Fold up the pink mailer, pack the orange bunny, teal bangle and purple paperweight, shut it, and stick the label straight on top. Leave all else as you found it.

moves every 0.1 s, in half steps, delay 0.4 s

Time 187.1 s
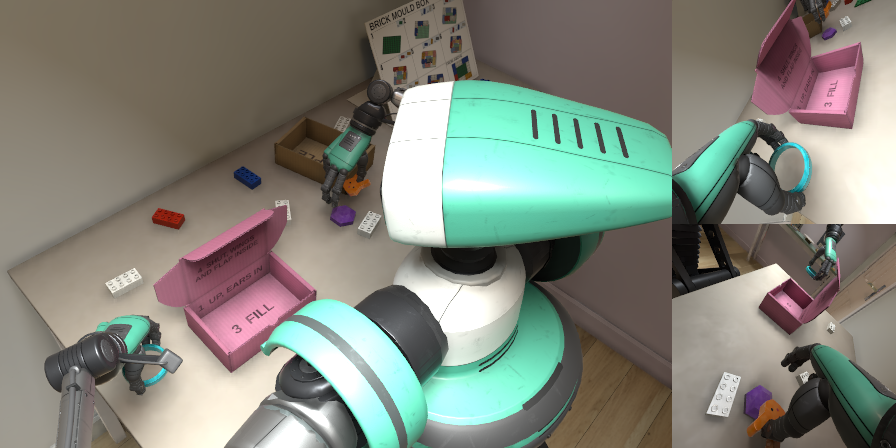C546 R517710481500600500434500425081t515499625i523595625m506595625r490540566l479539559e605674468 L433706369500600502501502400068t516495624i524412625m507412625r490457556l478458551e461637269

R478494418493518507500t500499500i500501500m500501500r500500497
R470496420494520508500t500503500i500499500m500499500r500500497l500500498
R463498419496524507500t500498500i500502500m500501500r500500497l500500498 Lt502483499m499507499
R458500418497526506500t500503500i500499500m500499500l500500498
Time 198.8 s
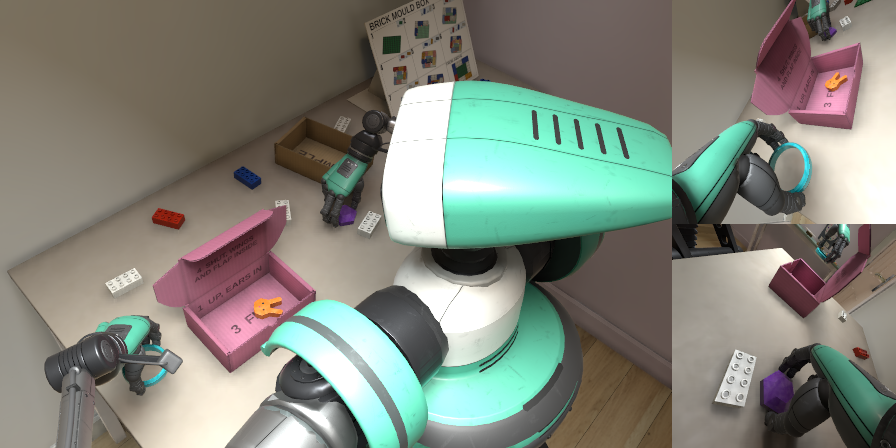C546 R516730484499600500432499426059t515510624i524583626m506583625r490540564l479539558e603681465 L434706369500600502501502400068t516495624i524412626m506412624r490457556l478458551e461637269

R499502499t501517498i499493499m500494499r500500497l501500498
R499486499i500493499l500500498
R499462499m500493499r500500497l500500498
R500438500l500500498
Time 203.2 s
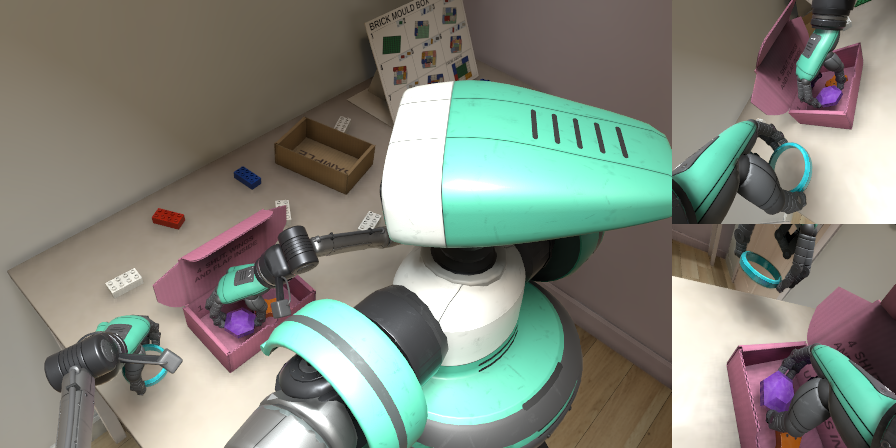C546 R467724403498600500400498502050t515513624i524578625m506578625r490542556l478542551e562700445 L433706369500600502501502400068t517495625i523412626m506413624r490457556l478458551e461637269

Rt502514499i499494500m499494499r500501500 Lt500483499
Rt501510499i500496499m500496499
Rt500503500i500498500m500498500
Rt500499500i500500499m501500500r500499500
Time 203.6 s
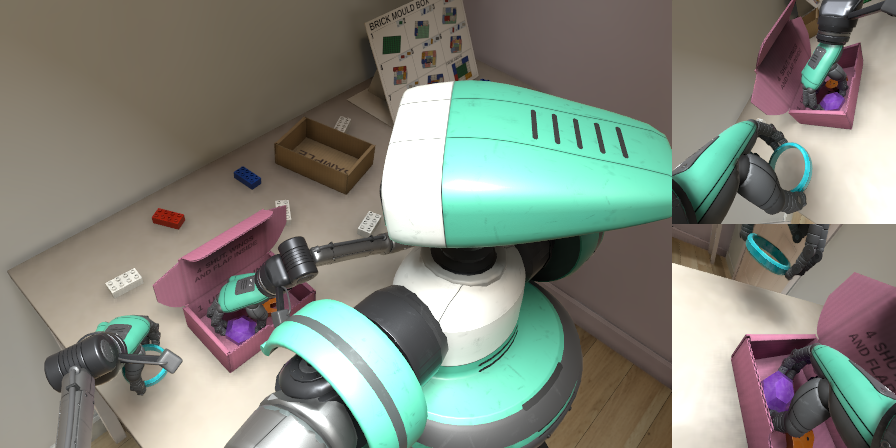C546 R467730403498600500400498502050t515513624i524578625m506578625r490542556l478542551e564702444 L433706369500600502501502400068t517495625i523412626m506413624r490457556l478458551e461637269

Rt500499500i500501500m500501500r500499500
Rt500498500i500502500m500502500 Lt499483499i500510500m501507499
Ri500502500m500502500
Rt500498500
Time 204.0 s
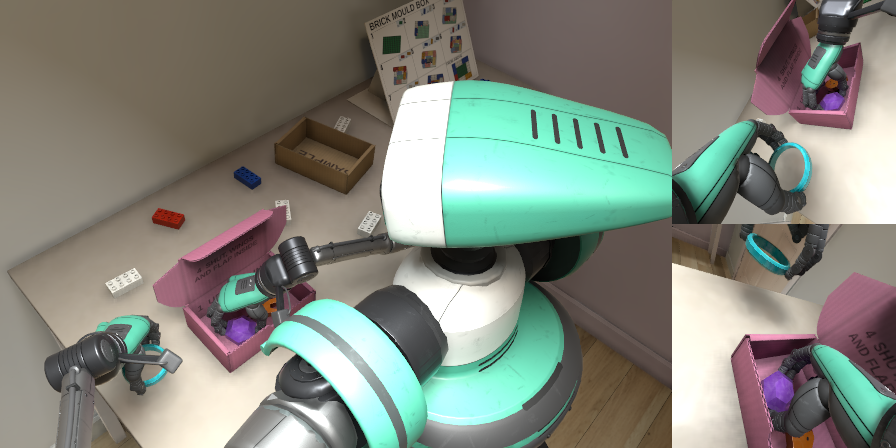C546 R467730403498600500400498502051t515512624i524578625m506578625r490543556l478542551e564702444 L433706369500600502501502400068t517495624i523412626m506413624r490457556l478458551e461637269

Rt500499500i500502500m500502500
Rt500499500i500503500m500503500r500499502l500499501
Rt500499500i500504500m500504500r500499506l501498505
Rl500498504
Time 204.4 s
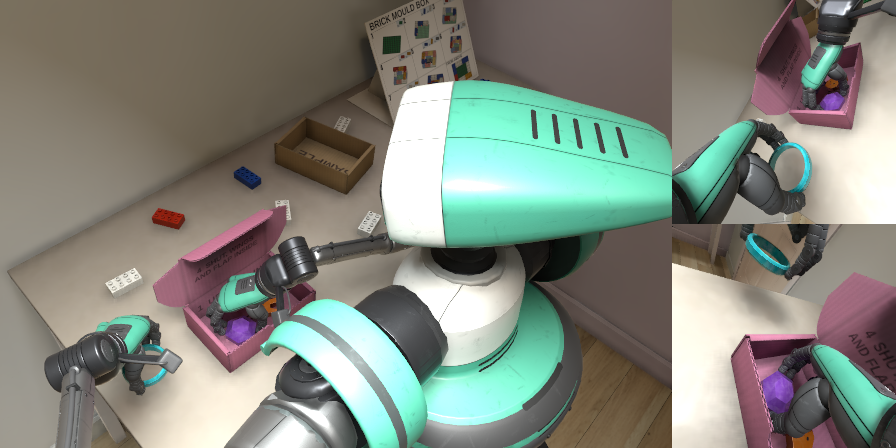C546 R467730403498600500400498502056t515510624i524581625m507580625r490542556l478542551e564702444 L433706369500600502501502400068t516495624i524413626m507412624r490457556l478458551e461637269

Rr500499504l501498506
R501496499r500500502
R501470499r500500502l501500504
R501440499r500500502l500500502e480484511 Lt502483499
R506416494r500500502e470478512
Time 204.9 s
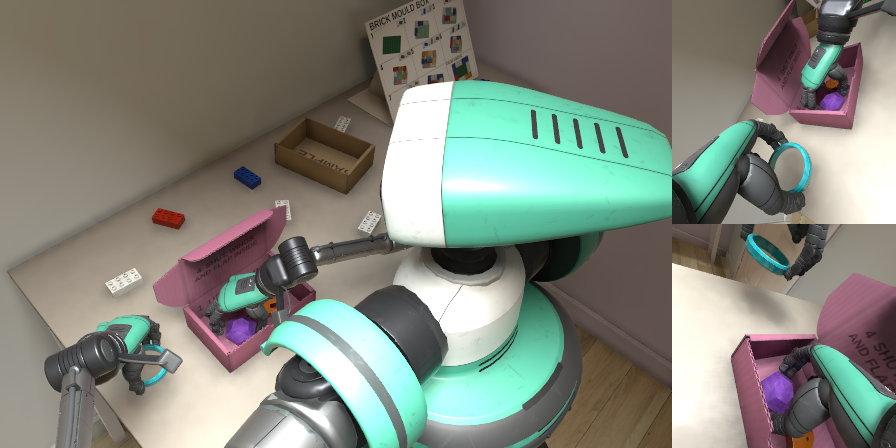C546 R467730403498600500400498502061t515509624i524585625m507584625r490541561l478540555e564702444 L433706369500600502501502400068t516495624i524413626m507412624r490457556l478458551e461637269

R509412492500502500500r500500502l500500501e469480508
R507442493r500500502
hold
hold
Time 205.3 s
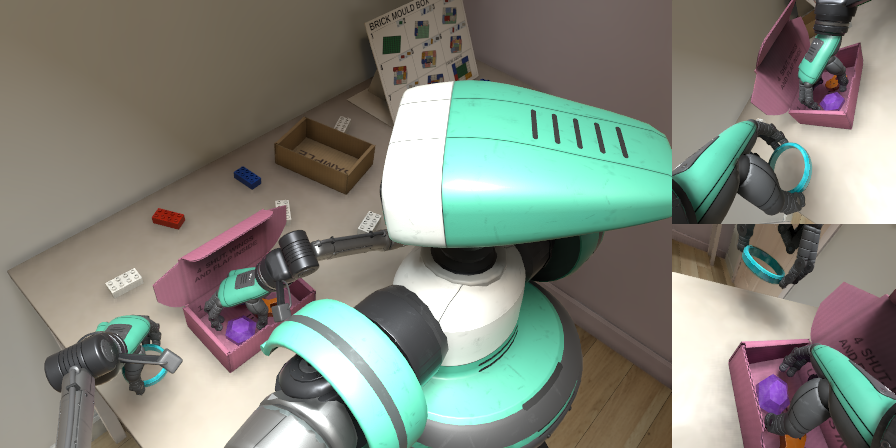C546 R467723403497600500400497502061t515509624i524585625m507584625r490541564l479539559e562700445 L433706369500600502501502400068t516495624i524413626m507412624r490457556l478458551e461637269

hold
R534494526501496499500
R569490550500494497500
R583488565499496496500
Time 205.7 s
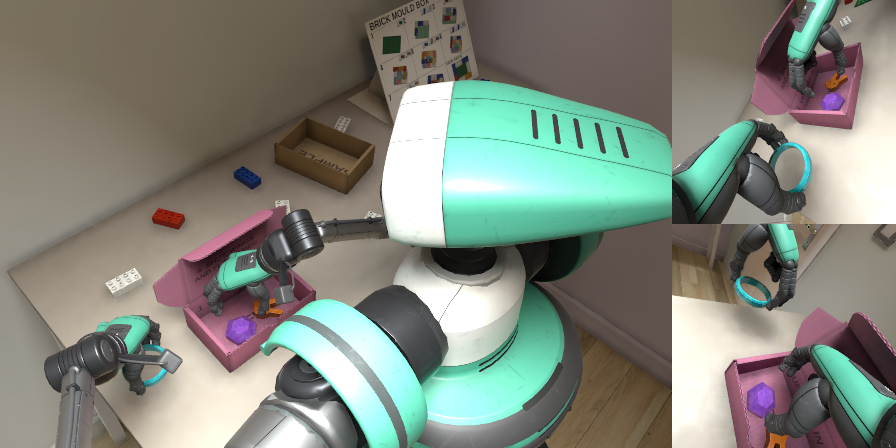C546 R468711401497600500400497503061t515509624i524585625m507585625r490540566l479539560e558698446 L433706369500600502501502400068t517495624i524413626m507412624r490457556l478458551e461637269

R583486567499496496500t500501500i500499500 L507498504
R578486569 L532500519500504500500
R576484572t500503500i500497500m500498500 L560504536500508500500
R574482576t500504500 L572506547500510500500
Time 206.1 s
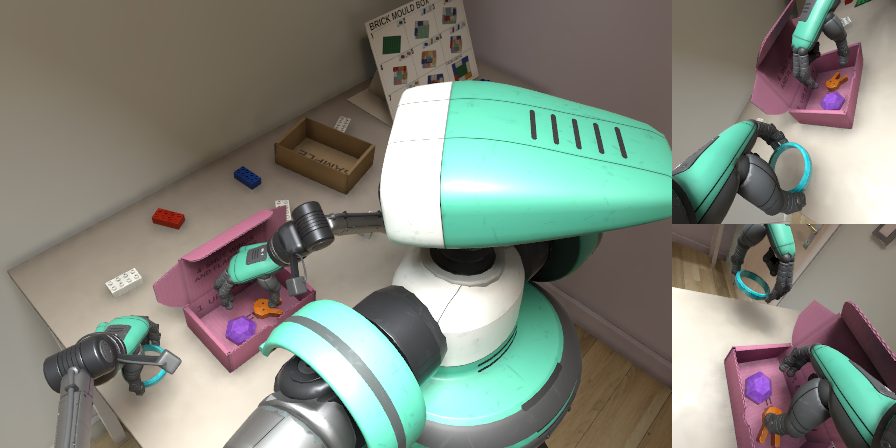C546 R475710407498600501400498501061t515509624i524585625m507585625r490540566l479539560e565697450 L433707369500600502501502400068t517495624i524413626m507412624r490457556l478458551e461637269

R573480577t500502500i500497500 L570506552500508500500
R569480576501500499500t500502500e602440524 L566508556
R563480576t500506499i500496500m500496499r500500498l500500498e599430518 L563510559500502500500
R554480578500506500500t500503500i500497500m500496500r499500500l501500500 L557512561
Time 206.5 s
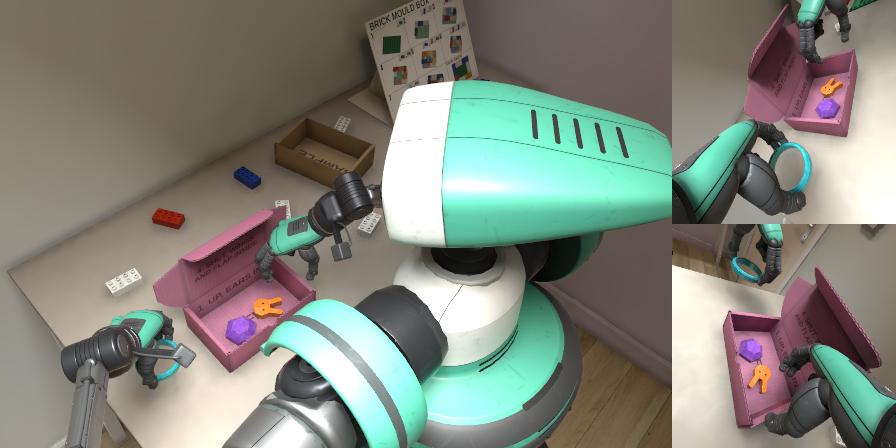C546 R491707421499600500400499499060t515510624i524584625m507584625r490540566l479539560e585693458 L440707373500600502498502400068t517495624i524413626m507412624r490457556l478458551e459637270

R546478584499512499500t500504500m500497500 L553514566
R537478592499518499500t500501500i500498500r500500501l500500501 L549518570500496500500
R527478599501524499500t500502500 L542518568
R519478602501530499500t500506500i500496500m500497500r500500499l500500499 L526510544
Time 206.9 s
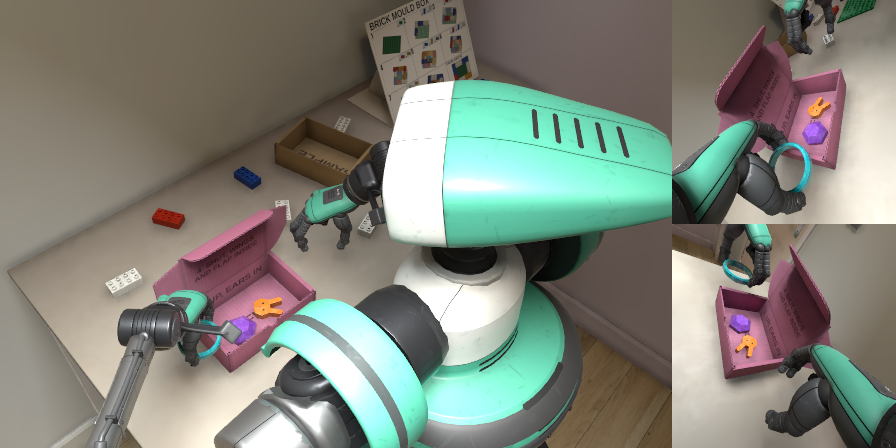C546 R506703438499600501400499500053t515513624i524581625m507582625r490540566l479539560e607681463 L454709385500600502494502400068t517495624i524413626m507412624r490457556l478458551e451644278

R510478596500532500500t499500500i500500501m499500500r500500501l501500500 L510502516
R505484559500520500500t500505500i500497500m500497500r500500499l500500499
Rt500498500i500501500m500499500r500500501l500500501
hold
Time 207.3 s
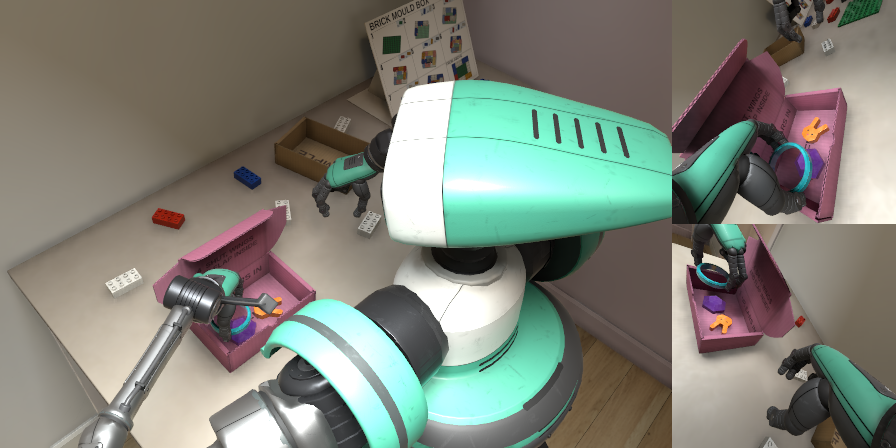C546 R514698457500600500401500512047t515517624i524578625m507579625r490540566l479539560e621668463 L465712400501600502496502400068t517495624i524413626m507412624r490457556l478458551e442656293

Ri500501500 L500500500
R500500500
R500500500500502500500
Rl500500499
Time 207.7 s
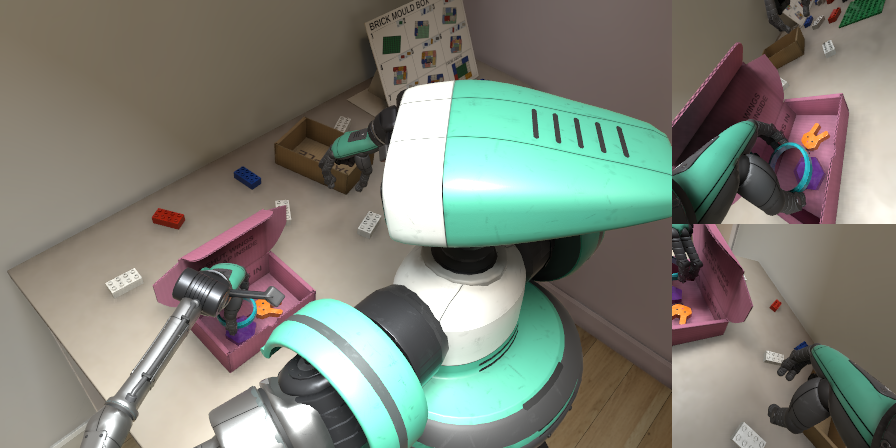C546 R515695470500600500404500527041t515520624i524575625m506577625r490540566l479539559e622665464 L466713402501600502496502400068t517495624i524413626m507412624r490457556l478458551e441657295

L501498499
hold
hold
hold
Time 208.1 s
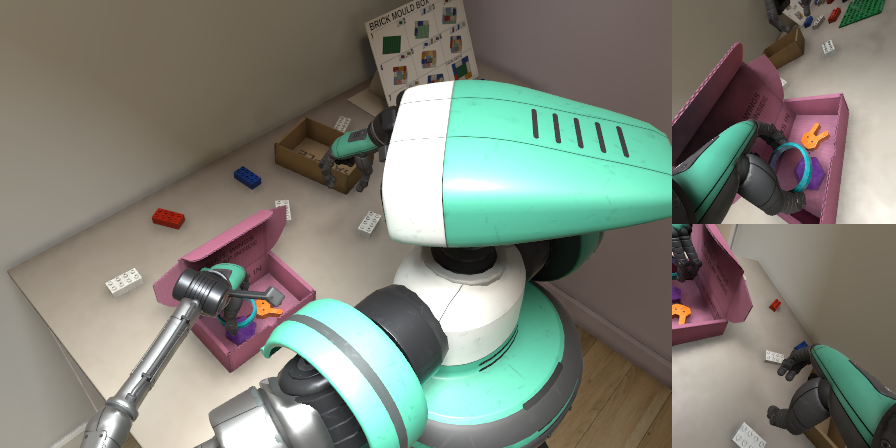C546 R515695470500600500404500527044t515518624i524576625m506577625r490540566l478539560e622665464 L466713402501600502496502400068t517495624i524413626m507412624r490457556l478458551e441657295

L500532506
L501562510
L500564508
L500548503
L500538500e500508506
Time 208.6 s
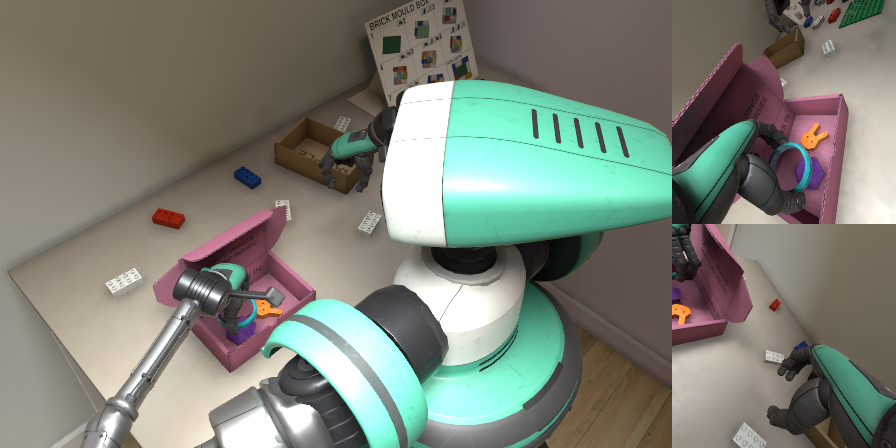C546 R515695470500600500404500527044t515518624i524576625m506577625r490540566l478539559e622665464 L466713402501600503496503400068t517495624i524413626m507412624r490457556l478458551e441658296

L503532500
L500522500
L499516499t501484500i499508500m500506500
L499516499t501486500i499507500m499505500
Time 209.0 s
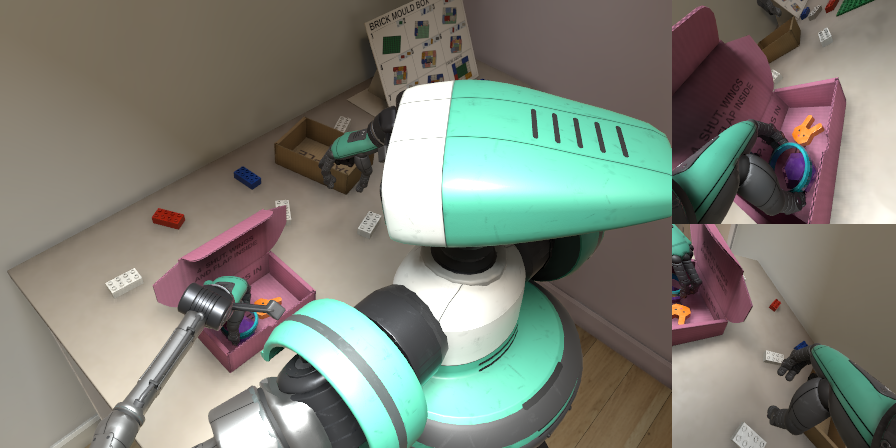C546 R515695470500600500404500527044t515518624i524576625m506577625r490540566l478539559e622665464 L466725403501600502495502400068t517495624i524413626m507412624r490457556l478458551e441662298

Lt501491500i499505500m500503500
Lt500497500i500502500m500502500
Lt500501500i500499500m501500500
Lt500502500i500499500m500499500
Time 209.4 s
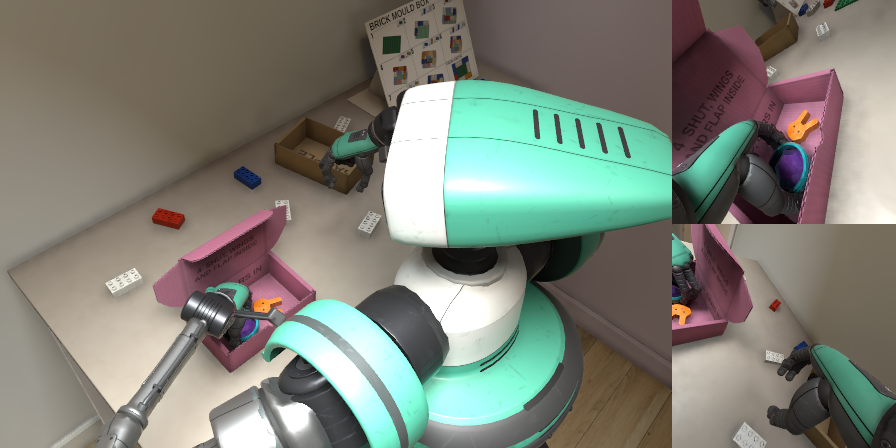C546 R516695470500600500404500527044t515518624i524576625m506577625r490540566l478539559e622665464 L467729403501600503495503400068t516495624i524413626m507413624r490457556l478458551e441663298

Lt500501500
Lt500501500
Lt500504500i500497500m500497500
Lt500505500i500496501m500496500
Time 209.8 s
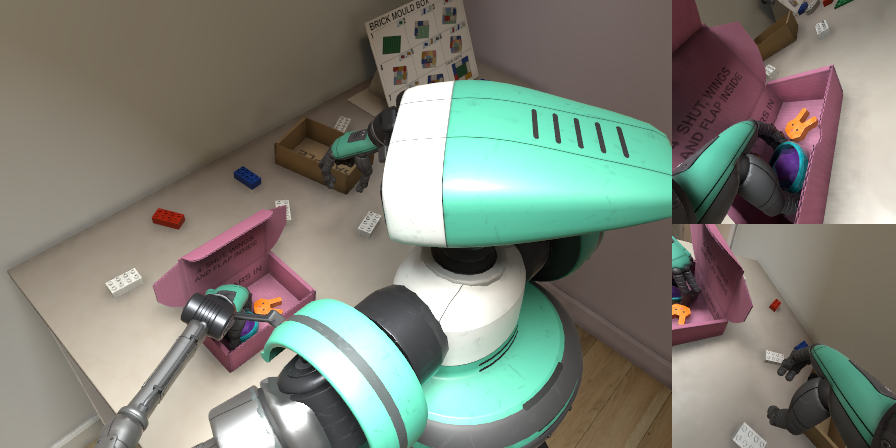C546 R515695470500600500404500527044t515518624i524576625m506577625r490540566l478539559e622665464 L466730403501600502495503400068t516495624i524412625m506412625r490457556l478458551e441664299

Lt500506500i500497501
Li501500500m500499500
Lt500506500i500499500m500498500r500501501l500501501
Li500498499r500501502l500500503
L500496500t499502500r500502506l500501504
L500478500t499498500r500501504l501503504
L500458500t499496500r500502506l501502505
L501446499r500501505l500500503
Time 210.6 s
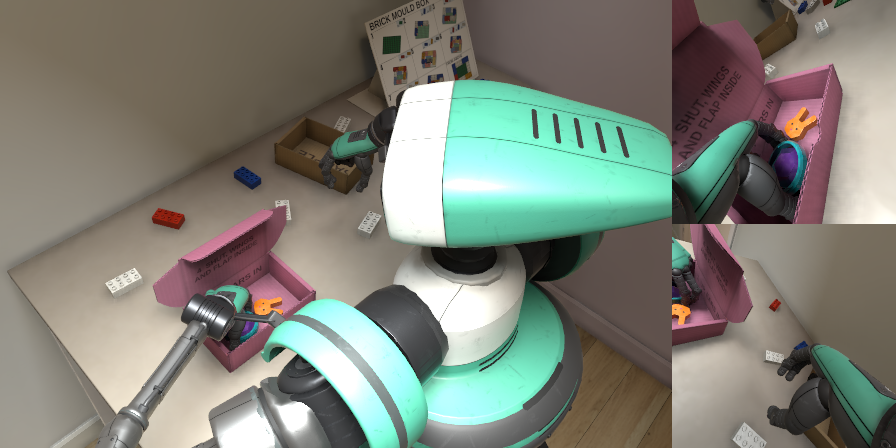C546 R515695470500600500404500527044t515518624i524576625m506577625r490540566l478539559e622665464 L466730403501600502495502400081t516504624i524407626m506407625r490457556l478458551e441664298

L504440496l500500503
L507434493
L509434492r500500501
L506458494l501500501
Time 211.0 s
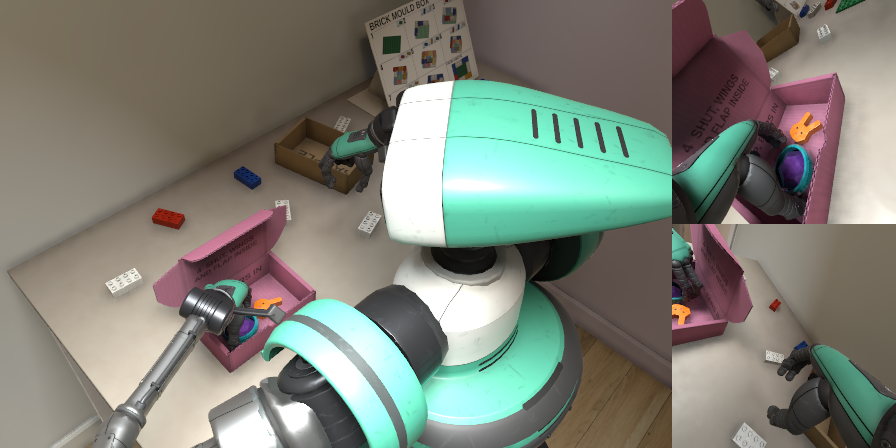C546 R515695470500600500404500527044t515518624i524576625m506577625r490540566l478539559e622665464 L466725403501600502496502400081t515502624i524406625m506406625r490460562l479461557e441662298

L503484497
hold
hold
hold
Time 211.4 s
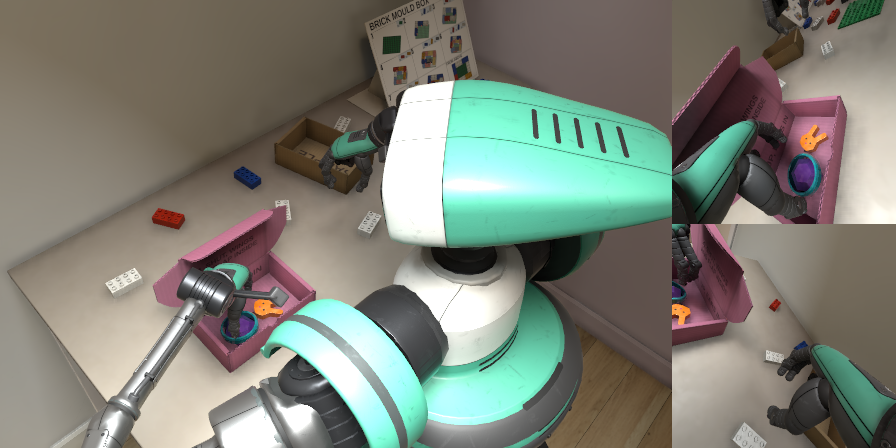C546 R515695470500600500404500527044t515518624i524576625m506577625r490540566l478539559e622665464 L468711402501600503496503400080t515501624i524406625m506406625r490460565l478461559e441657296

B494503500
B484509500
B473516500
L503496489501500501500 B464521499
B456525499
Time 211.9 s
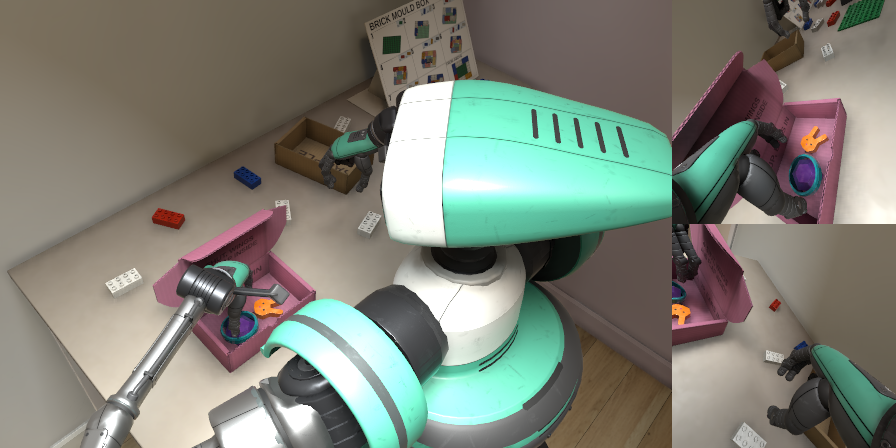C546 R515695470500600500404500527044t515518624i524576625m506577625r490540566l478539559e622665463 L468711402501600502496502400080t515501624i524406625m506406625r490460566l479461559e441657295

B453527499
B454527500
L499500501 B457524500
B463521500
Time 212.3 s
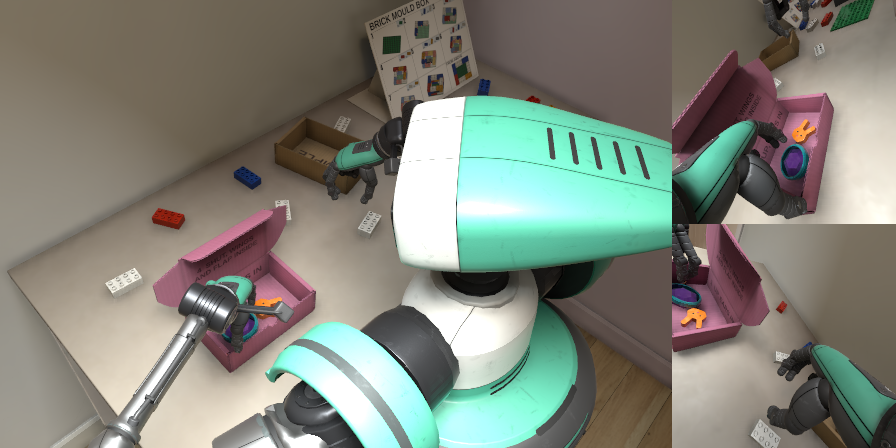C546 R518695459500600500404500527044t515518624i524576625m506577625r490540566l478539559e625665452 L471711391501600502495502400080t515501624i524406625m506406625r490460566l479461559e444657284

B471516499
B482511499
hold
hold
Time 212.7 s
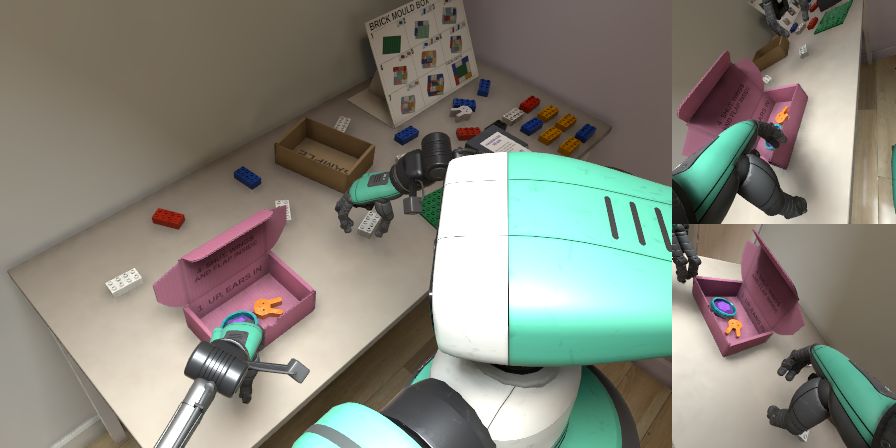C546 R525695434500600500404500528044t515518624i524576625m506577625r490540566l478539559e632665426 L477711366500600503495503400080t515501624i524406625m506406625r490460566l479461559e451657259

hold
hold
hold
hold
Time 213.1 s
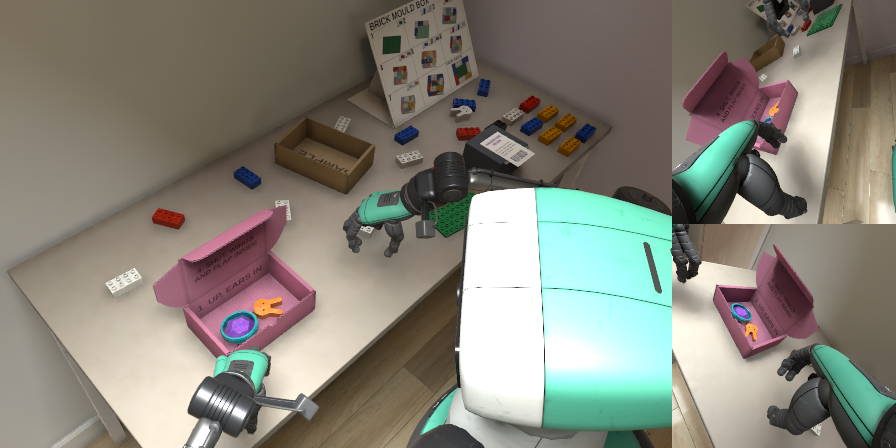C546 R527695426500600501404500528044t515518624i524576625m506577625r490540566l478539559e633665421 L479710358500600503495503400080t515501624i524406625m506406625r490460566l479461559e452657253

hold
hold
hold
hold
